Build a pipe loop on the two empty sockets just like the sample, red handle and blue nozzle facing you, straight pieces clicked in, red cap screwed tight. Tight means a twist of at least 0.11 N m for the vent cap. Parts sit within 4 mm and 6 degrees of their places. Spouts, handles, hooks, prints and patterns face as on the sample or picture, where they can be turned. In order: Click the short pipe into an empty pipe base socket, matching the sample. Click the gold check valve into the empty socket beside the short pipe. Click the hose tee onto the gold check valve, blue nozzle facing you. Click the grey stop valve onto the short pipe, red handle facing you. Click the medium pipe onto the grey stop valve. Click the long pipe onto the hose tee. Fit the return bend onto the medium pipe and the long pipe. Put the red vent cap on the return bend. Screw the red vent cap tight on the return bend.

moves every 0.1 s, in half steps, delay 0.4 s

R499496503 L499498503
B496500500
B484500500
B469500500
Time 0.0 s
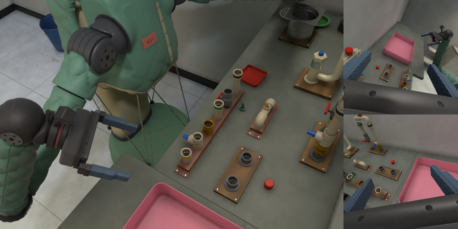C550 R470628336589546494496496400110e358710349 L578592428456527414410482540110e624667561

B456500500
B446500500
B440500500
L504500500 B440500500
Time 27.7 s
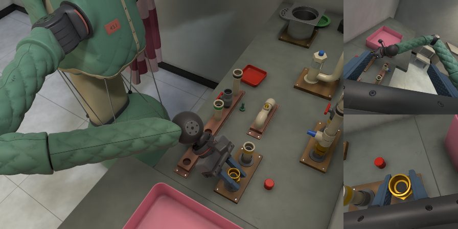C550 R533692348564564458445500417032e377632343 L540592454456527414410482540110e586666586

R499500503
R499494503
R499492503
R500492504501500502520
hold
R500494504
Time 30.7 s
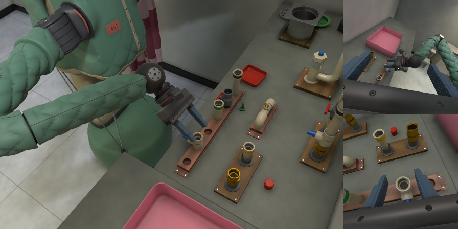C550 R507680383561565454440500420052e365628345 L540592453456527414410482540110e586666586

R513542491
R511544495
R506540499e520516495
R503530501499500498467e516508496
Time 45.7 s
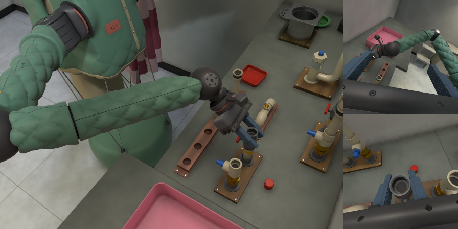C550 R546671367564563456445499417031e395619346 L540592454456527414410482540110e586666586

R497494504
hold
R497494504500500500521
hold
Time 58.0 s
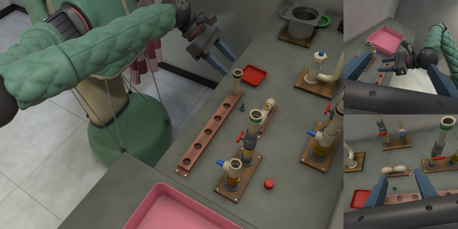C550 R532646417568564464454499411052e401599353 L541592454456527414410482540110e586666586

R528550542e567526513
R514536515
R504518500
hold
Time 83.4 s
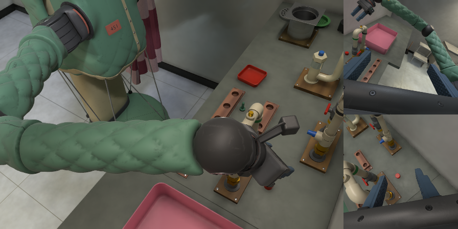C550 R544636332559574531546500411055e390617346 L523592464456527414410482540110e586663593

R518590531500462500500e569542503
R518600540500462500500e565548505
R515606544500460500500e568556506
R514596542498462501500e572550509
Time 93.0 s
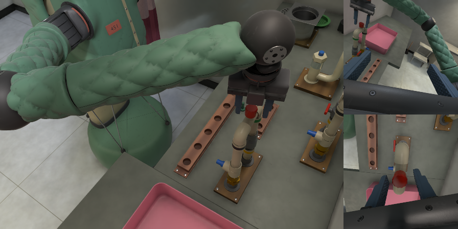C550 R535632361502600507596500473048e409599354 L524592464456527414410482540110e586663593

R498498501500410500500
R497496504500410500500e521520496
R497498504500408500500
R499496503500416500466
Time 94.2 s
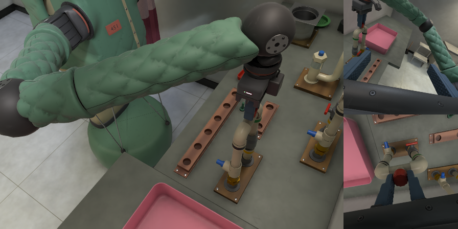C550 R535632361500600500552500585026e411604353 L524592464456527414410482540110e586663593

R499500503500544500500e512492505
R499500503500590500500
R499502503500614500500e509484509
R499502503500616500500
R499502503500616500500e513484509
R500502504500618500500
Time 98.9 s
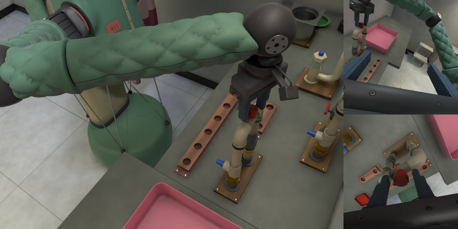C550 R535632361499600500424500435044e408588359 L524592464456527414410482540110e586663593

R498496501500388500500e516526492
R499498503500390500500
R499496503500386500500
R499498503500386500500e519528493
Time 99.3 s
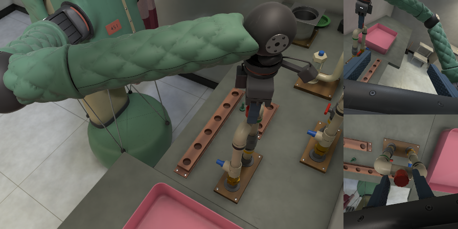C550 R535632361499600500493500400044e409592357 L524592465456527414410482540110e586663593

R498496501500388500500
R496496502500388500500e520522495
R496498502500388500500
R499496503500390500500
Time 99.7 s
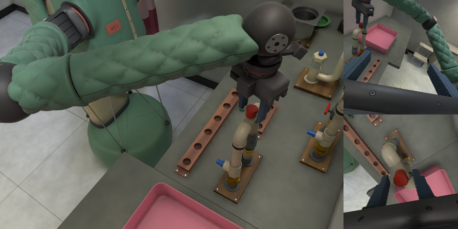C550 R535632361500600499559500419044e410597355 L523592465456527414410482540110e586663593

R498498501501390502500e521522496
R499498503500388500500
R499496503500394500470
R499498503500430500500
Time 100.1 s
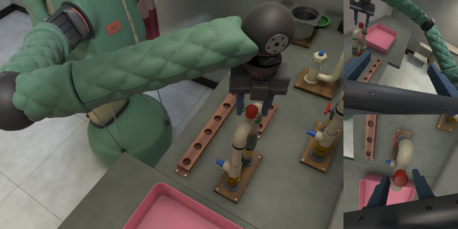C550 R535632361500600500600500497044e410601354 L524592464456527414410482540110e586663593

R498498501500472500500
hold
hold
R499500503
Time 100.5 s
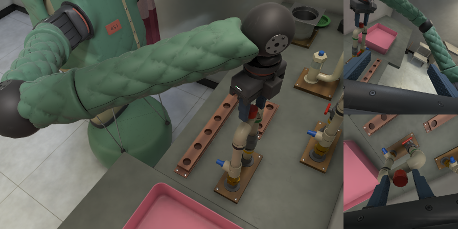C550 R535632361500600500573500568044e411606352 L524592465456527414410482540110e586663593

hold
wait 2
R499502503500542500500e512492505
R499502503500584500500
R499502503500604500500
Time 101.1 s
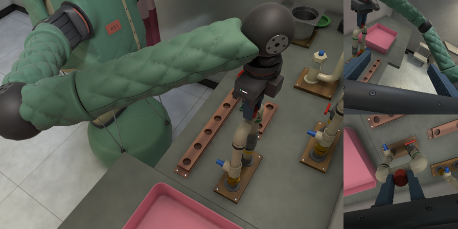C550 R535632361500600500564500577025e412607352 L523592464456527414410482540110e586663593

R499504503500606500500e511488508
R499504503500608500500
R499504503500606500500
R499504503500606500500e511486508
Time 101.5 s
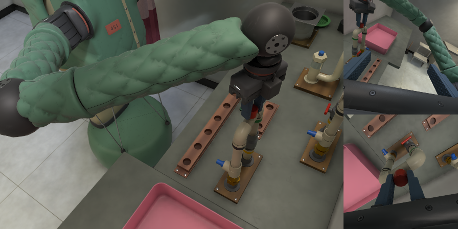C550 R535632361500600500587500549025e411605353 L523592465456527414410482540110e586663593

R499504503500608500500
R499504503500608500500
R499504503500608500500e511484508
R499504503500610500500
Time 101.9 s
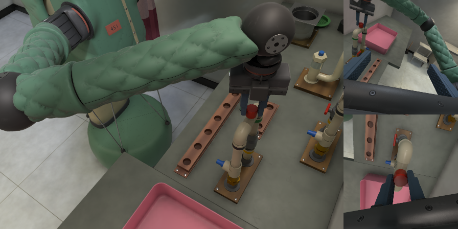C550 R535632361500600500599500485025e410601354 L523592465456527414410482540110e586663593

R499502503500608500500
R499502503502606499500e510484511
R499504503502608499500
R499504503500606500500
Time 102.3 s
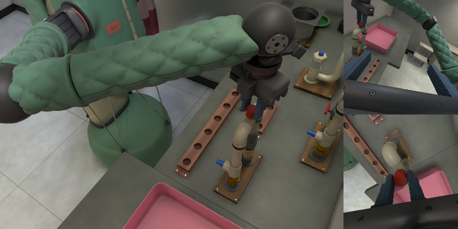C550 R535632361500600499554500416025e410597355 L523592464456527414410482540110e586663593

R499504503500608500500e510482511
R499502503500608500500
R499504503499602498500
R498510501499578498500
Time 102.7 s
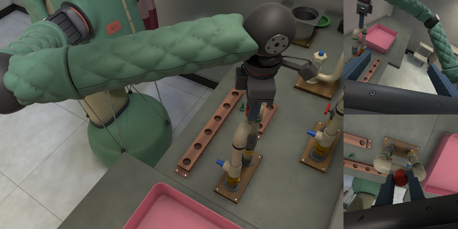C550 R535632361499600500482500402025e409592358 L524592465456527414410482540110e586663593

R498516501500556500500e512496505
R498518501502554499500e513494507
R501520502500564500500
R501520502500572500500
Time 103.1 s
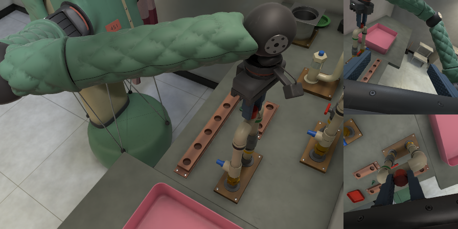C550 R535632361500600500421499438025e408588360 L523592465456527414410482540110e586663593

R500522500502572499500
R498522501500572500500
R498522501500572500500e513490507
R500522500500574500500e512488510
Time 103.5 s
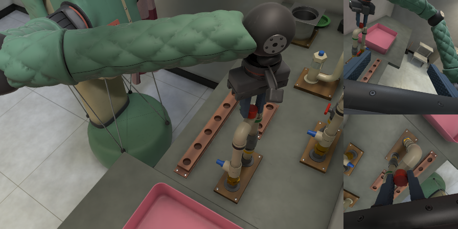C550 R535632361500600500403500475025e408584361 L523592465456527414410482540110e586663593

R500522500500574500500e514488511
R498524501500572500500e513508498
R498524501500572500500e512520489
R498524501500572500500
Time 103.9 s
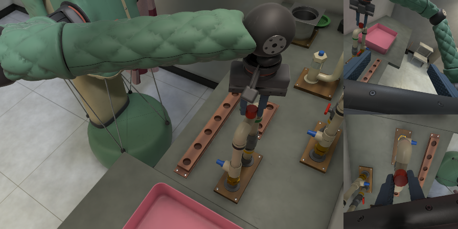C550 R535632361500600500402500519025e408581363 L524592465456527414410482540110e586663593

R500522500500572500500
R498512501500560500500
R498504501500548500500
R498502501500526500500
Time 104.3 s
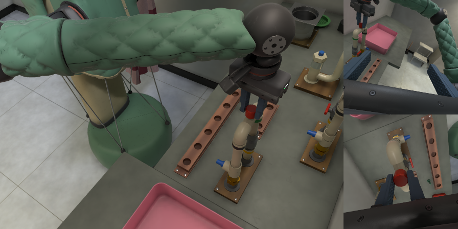C550 R535632361500600500428500570025e408579364 L524592465456527414410482540110e586663593

hold
hold
hold
R498498501499502498519
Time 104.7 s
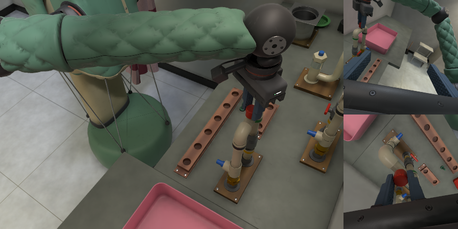C550 R535632361500600501459499591025e408577366 L524592464456527414410481540110e586663593

R498498501500494500500
R499498503500456500500
R499498503499414498500
R496496502499392498500e516534483
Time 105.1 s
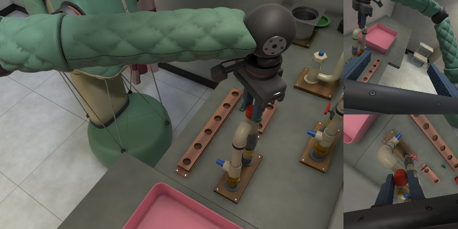C550 R535632361500600501460499592025e408577366 L524592465456527414410482540110e586663593

R496498502500388500500
R496496502500384500500
R498498501500388500500e520534486
R498498501500388500500
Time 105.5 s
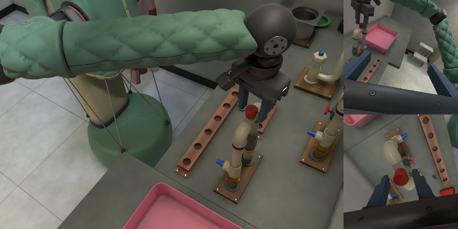C550 R535633361500600500428500569044e408580364 L524592465456527414410482540110e586663593

R499498503499388498500
R499498503500388500500e519530488
R498498501500386500500
R499496503500386500500
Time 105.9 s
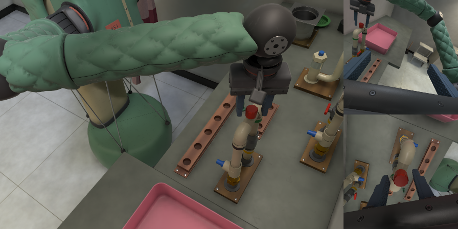C550 R535632361500600500400500504044e408586361 L524592464456527414410482540110e586663593

R496498502500388500500e518530491
R498498501500388500500
R499498503500386500500e519526493
R499498503500386500500
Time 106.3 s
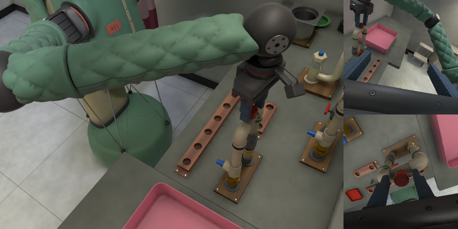C550 R535632361500600500429500430044e409591358 L523592464456527414410482540110e586663593

R499496503500388500500
R496498502500388500500e517524494
R498498501500386500500
R498496501500386500500
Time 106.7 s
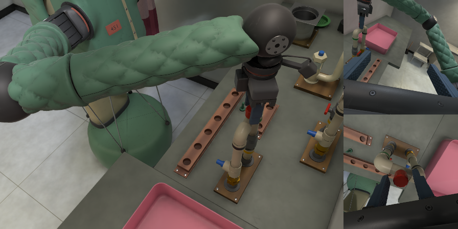C550 R535632361500600500501500400044e410596356 L524592464456527414410482540110e586663593

R499496503500388500500e518524495
R498498501500388500500
R498496501500386500500
R499498503500386500500e521522496
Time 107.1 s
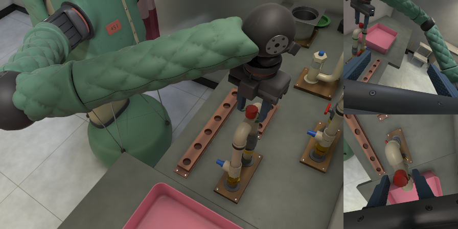C550 R535632361500600500580500440044e410601354 L523592465456527414410482540110e586663593

R497498504500394500470
R497498504500432500500
hold
hold
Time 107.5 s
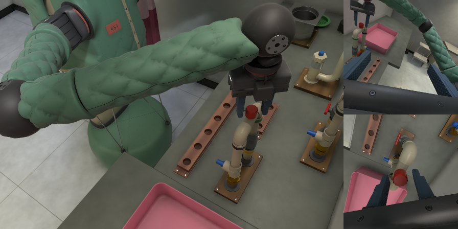C550 R535632361500600500598500517044e411605353 L524592465456527414410482540110e586663593

R499498503500500500500
hold
hold
hold
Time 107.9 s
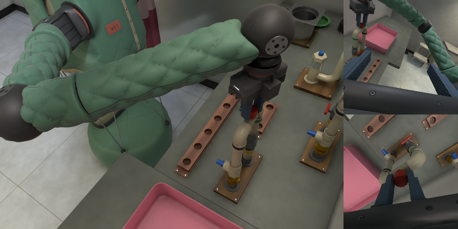C550 R535633361500600500584500555025e412607352 L523592464456527414410482540110e586663593

hold
R499504503500514500500
R499510503500530500500
R499512503500550500500e513500503
R500514500500564500500e511496504
R500516500501570502500e511498504
R500518500501572502500e511500504
R498518501500572500500e508500503
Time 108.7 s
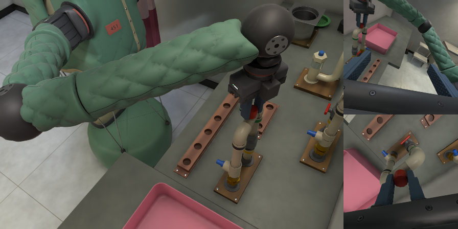C550 R535633361500600500589500546025e412607352 L523592465456527414410482540110e586663593

R498520501500570500500e507502501
R498520501500554500500
R500520500501536502500
R500520500501526502500
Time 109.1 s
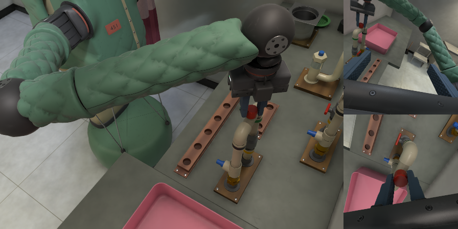C550 R535633361500600500600500501025e411605353 L523592465456527414410482540110e586663593

R498520501500526500500
R498520501500526500500
R498498501500500500500 L498498501
hold
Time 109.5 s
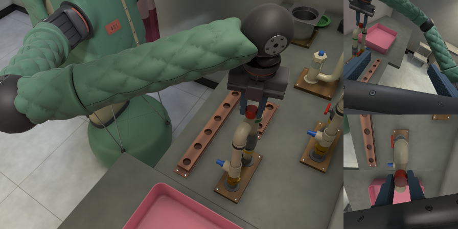C550 R535633361500600500593500464025e411603353 L523592465456527414410482540110e586663593

hold
hold
hold
hold
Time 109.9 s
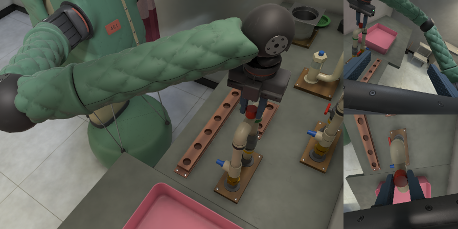C550 R535633361500600500588500453025e411603353 L524592465456527414410482540110e586663593

R498504501500506500500
R498512501500512500500
R496518502499516498500
R498522501500518500500
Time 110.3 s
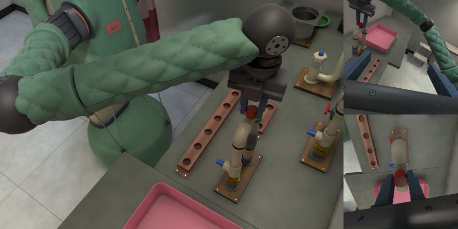C550 R535633361500600500589500455025e411603353 L524592465456527414410482540110e586663593

R500524500501518502500
R500524500501516502500
R500524500500514500500
R498524501500512500500
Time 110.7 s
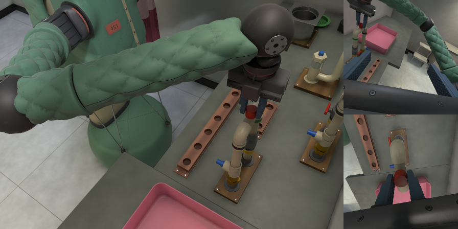C550 R535633361501600499586499450025e410603353 L523592465456527414410482540110e586663593

R498524501501510502500
hold
R500524500500504500500
R498524501500504500500
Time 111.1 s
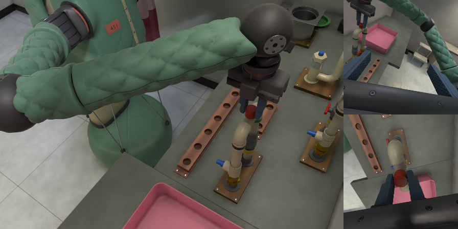C550 R535633361501600499580499441025e410603353 L524592465456527414410482540110e586664593

hold
R498524501500504500500
R500524500501504502500
R500524500501504502500
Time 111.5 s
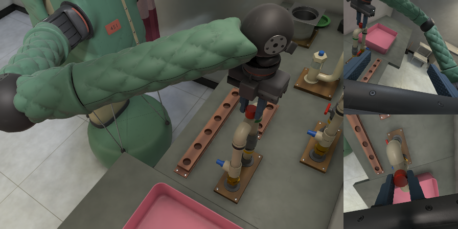C550 R535633361501600499578499437025e411603353 L524592465456527414410482540110e586664593

R498524501500504500500
R498524501500506500500
hold
R498524501501504502500
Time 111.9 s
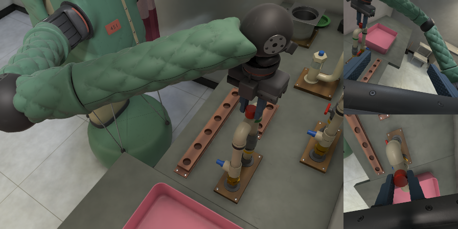C550 R535633361501600499576499435025e411602353 L524592465456527414410482540110e586664593

R498524501500506500500
R498524501500510500500e506506499
R498524501500512500500
R500524500501510502500
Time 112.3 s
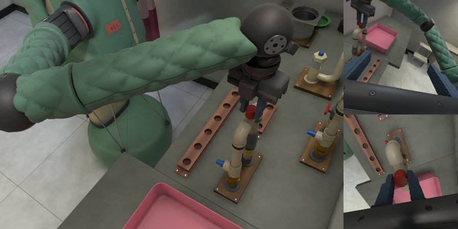C550 R535633361500600499575499433025e411602353 L524592465456527414410482540110e586664593

R500524500501508502500
R498524501500506500500
R498524501500504500500
R498524501500504500500
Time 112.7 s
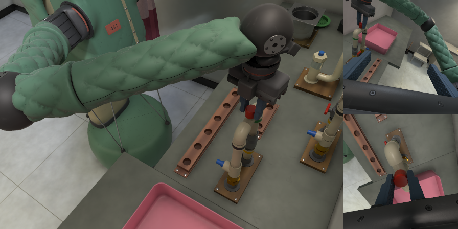C550 R535633361501600499571499430025e410601354 L524592465456527414410482540110e586663593

hold
R498498501500500500500
hold
hold
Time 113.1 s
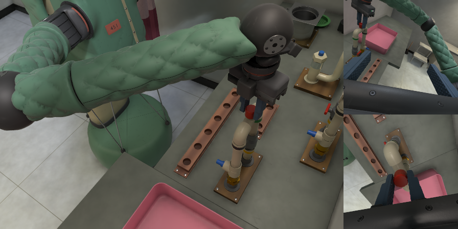C550 R535633361501600499568499427025e410601354 L524592465456527414410482540110e586663593

hold
hold
hold
hold
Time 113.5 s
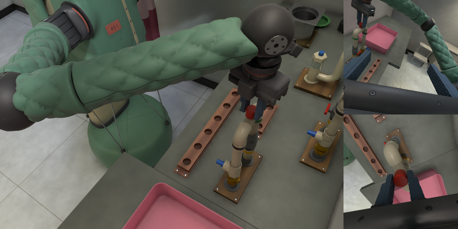C550 R535633361500600500568500427025e410601354 L524592464456527414410481540110e586664593

R498500501500500500531
hold
hold
R499496503
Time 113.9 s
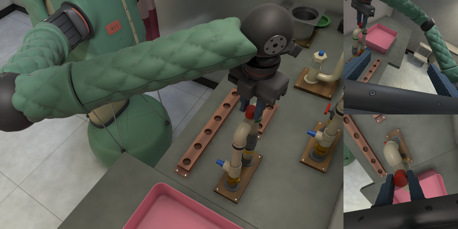C550 R535633361501600499568499427025e410601354 L524592465456527414410482540110e586663593

R499494503
R499490503
R498472501
R496450502
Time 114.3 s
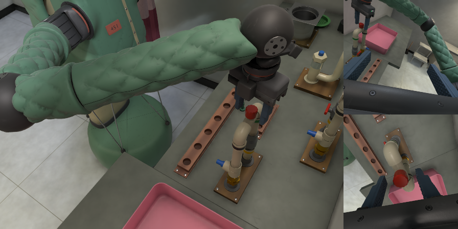C550 R535633361500600499568499427056e410601354 L524592465456527414410482540110e586663593

R487422502
R472408503e503468514
R437428500e465480502
R402464498e431502488
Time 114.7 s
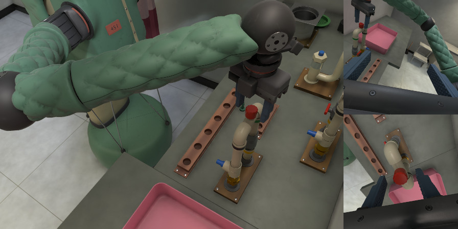C550 R535630361501600499568499427056e410601354 L524592464456527414410482540110e586663593

R383490494e410524478
R381494495e411526480
R384494496e411526484
R392494499e420526489
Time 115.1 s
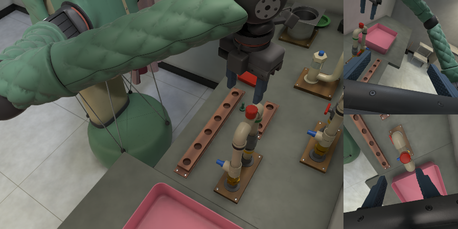C550 R526615361501600499568499427056e406595356 L524592465456526414410482540110e586663593

R417496499e443524493
R445496501e464516496
R474498502
hold
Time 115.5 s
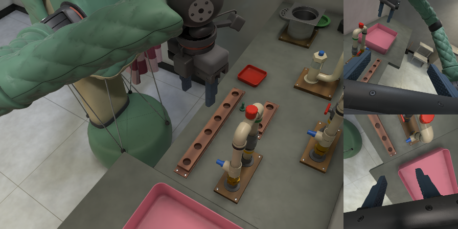C550 R502614360501600499568499427056e385599352 L523592464456527414410482540110e586663594

hold
hold
R497496504
hold
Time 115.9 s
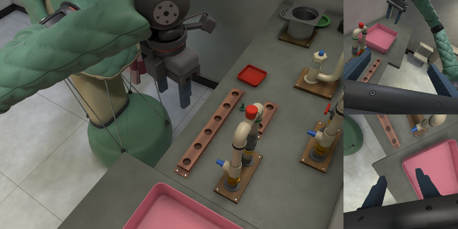C550 R492614359501600499568499427056e374603351 L523592464456527414410482540110e586663594

hold
hold
hold
hold
